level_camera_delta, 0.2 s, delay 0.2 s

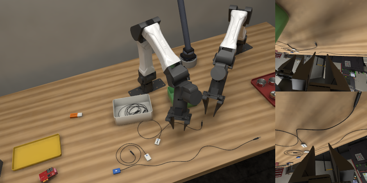R 86 861 617, -13 85 -51, 96 -1 -27, 44. L 231 867 688, -33 70 -63, 89 2 -45, 34. Camera 1738, -8 71 70, 99 11 0

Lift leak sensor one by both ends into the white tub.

R426513475492508502500 L476510488505484497500
